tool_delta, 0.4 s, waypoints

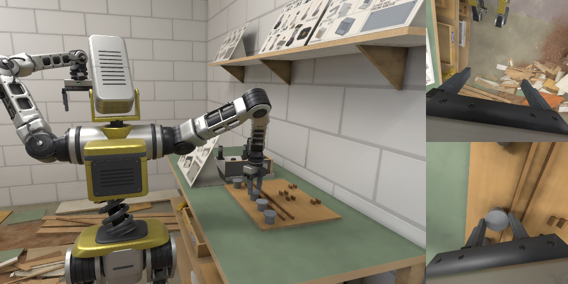R 188 476 1141, 0 100 0, 74 0 67, 49. L -563 125 1193, 0 100 0, -96 0 -28, 110. Base. Camera 1371, 0 22 98, 100 -1 0

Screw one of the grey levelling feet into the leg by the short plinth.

R501501421500500500495 B500500500
